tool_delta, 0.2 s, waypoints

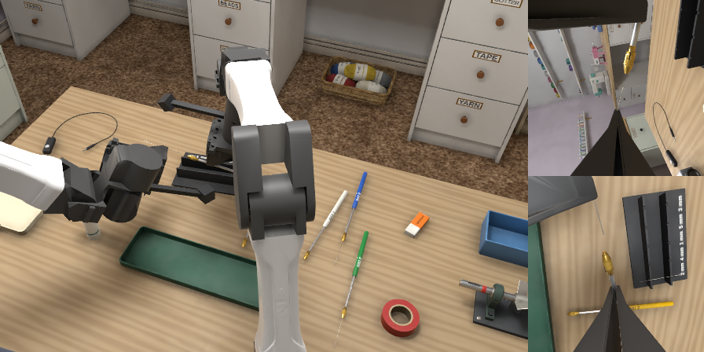R -84 712 737, -12 98 14, 14 -13 98, 3. L -168 691 740, -1 19 98, -36 92 -18, 0. Camera 1642, 2 71 70, 100 -2 0

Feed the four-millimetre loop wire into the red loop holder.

R500500500500500500497 L505500499500501500500
